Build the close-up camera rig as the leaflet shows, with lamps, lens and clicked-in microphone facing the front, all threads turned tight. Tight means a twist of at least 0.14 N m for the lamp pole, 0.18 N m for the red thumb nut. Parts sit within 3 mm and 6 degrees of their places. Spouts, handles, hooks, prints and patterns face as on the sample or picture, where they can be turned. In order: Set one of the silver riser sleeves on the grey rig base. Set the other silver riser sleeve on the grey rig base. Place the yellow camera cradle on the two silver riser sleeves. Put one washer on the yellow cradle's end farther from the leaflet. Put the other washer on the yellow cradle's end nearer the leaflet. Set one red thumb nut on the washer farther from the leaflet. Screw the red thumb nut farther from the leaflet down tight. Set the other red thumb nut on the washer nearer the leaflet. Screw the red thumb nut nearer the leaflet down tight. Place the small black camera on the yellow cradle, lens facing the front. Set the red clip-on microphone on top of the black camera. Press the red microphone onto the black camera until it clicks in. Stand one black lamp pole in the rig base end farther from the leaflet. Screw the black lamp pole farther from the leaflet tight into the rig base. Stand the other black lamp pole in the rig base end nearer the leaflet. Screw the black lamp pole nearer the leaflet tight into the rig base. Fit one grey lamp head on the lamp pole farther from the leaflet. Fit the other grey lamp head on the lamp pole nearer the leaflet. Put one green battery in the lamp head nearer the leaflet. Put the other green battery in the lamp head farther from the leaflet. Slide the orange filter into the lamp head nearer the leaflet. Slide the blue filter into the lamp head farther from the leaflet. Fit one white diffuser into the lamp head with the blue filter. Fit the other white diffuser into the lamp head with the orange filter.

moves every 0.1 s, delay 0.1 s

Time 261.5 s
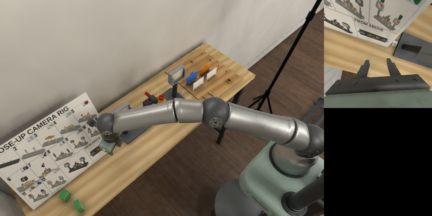C555 R452742365497600505537497593051e543672362

R499503497495498497500
hold
hold
hold
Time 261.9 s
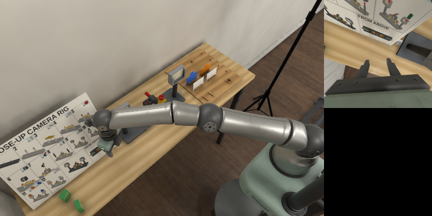C555 R451743364500600500535500594051e542677363

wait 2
R500500500 B500505500
B500516500
B499529500
B499540500
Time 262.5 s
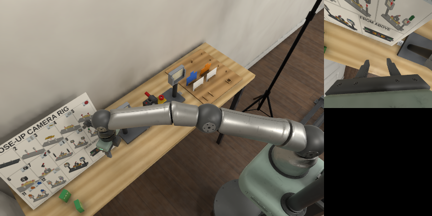C555 R448743361500600500535500594051e537677358

B500549501
B500557501
B500561500
B499562500
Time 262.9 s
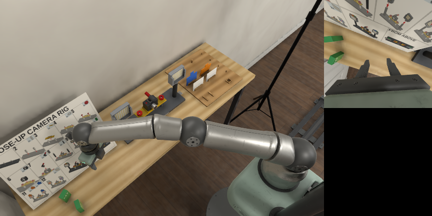C555 R431743345500600500535500594051e519677342

B499560500
B500555500
B500548500
B500538501
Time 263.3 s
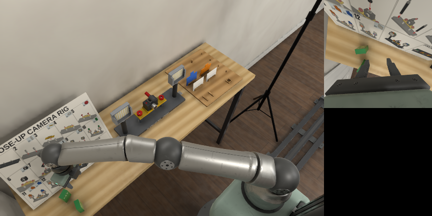C555 R412743328500600500535500594051e501677325

B500527501
B500515500
hold
hold
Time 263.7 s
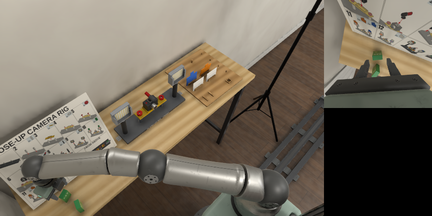C555 R404743320500600500535500594051e495677319

hold
hold
hold
hold
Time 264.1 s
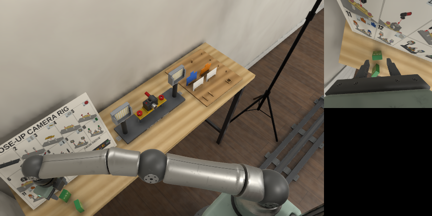C555 R405743321500600500535500594051e495677319

R497509500501500502500
R495519499502499505500
R497525499
R499524500
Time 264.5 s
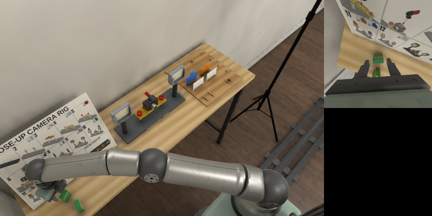C555 R404750320496600502534500594051e495676320

R499521500
R500515500
R500508500500500501500
hold
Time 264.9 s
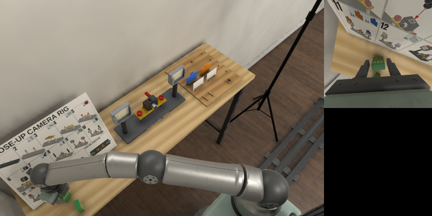C555 R403757320495600502534500594051e495679320

hold
hold
R499500500500500500473
hold
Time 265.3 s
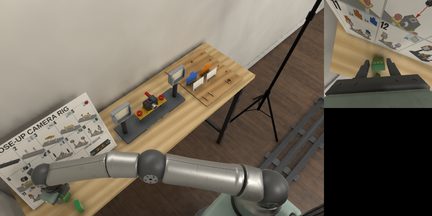C555 R403757321495600502534500594036e495679320

hold
hold
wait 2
R503484504500501500500
R507469510500502500500
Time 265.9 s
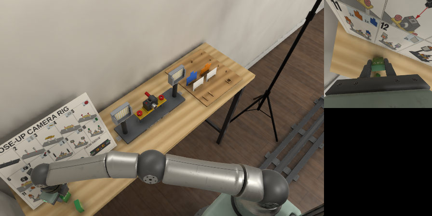C555 R404755321495600502535500594035e495677320

R514462523500504500500
R520466533500505499500
R523467539500506500500
R524469538500507500500
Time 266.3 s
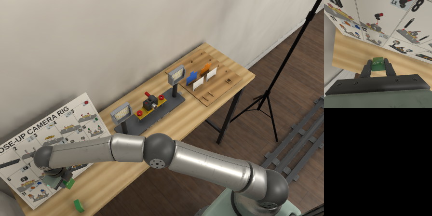C555 R411739334495600502541500591035e502660328

R524469538500507499500
R523469539500506499500
R524468539500506500500
R524468539500506500500
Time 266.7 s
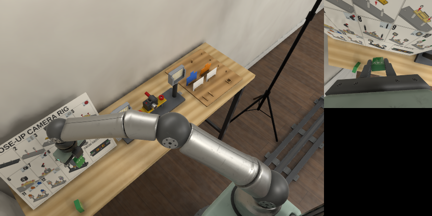C555 R422725351495600503550500587035e512646336

R523469539500507500500
R523470538500507500500
R523469538500506500500
R523468538500506499500
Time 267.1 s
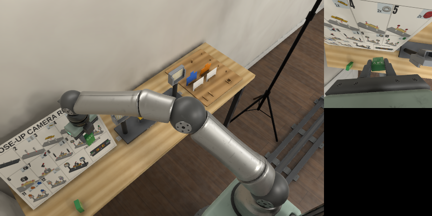C555 R433711368495600503559500581035e521638342

R523469538500506499500
R524469538500506500500
R524468539500507500500
R523471539500507500500
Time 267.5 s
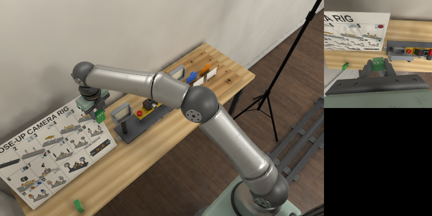C555 R443697386496600503566500575035e528634347

R523482540500507500500
R524496539500506500500
R517521527500504500500
R508541513500502500500
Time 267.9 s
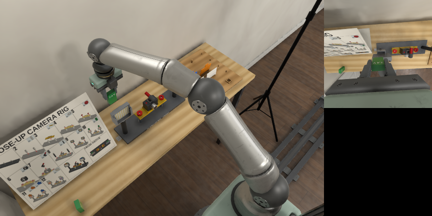C555 R453697401496600503573501569035e532633352

R502540504
R500528501
R500514499
R500505499
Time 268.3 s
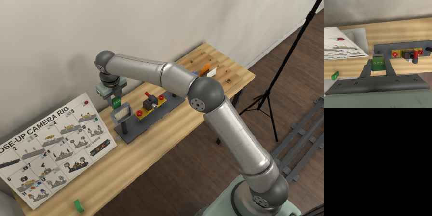C555 R453710402496600504573500568035e532635354

hold
hold
R500501500
R501502498
R502503498e503498501
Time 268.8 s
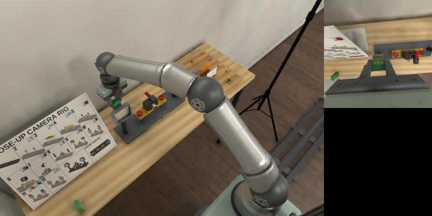C555 R453710402496600504573500568035e532635354

R502503498e503499502
R501504499501501499500e501500501
R500504499
R500505499500500500500
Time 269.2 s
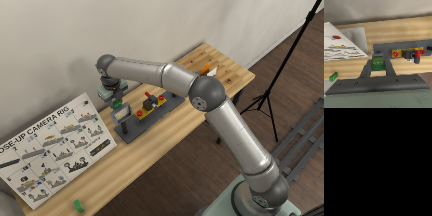C555 R454712401497600505574499568035e532635354

R500505500
R500505500
R500505500
R500505500
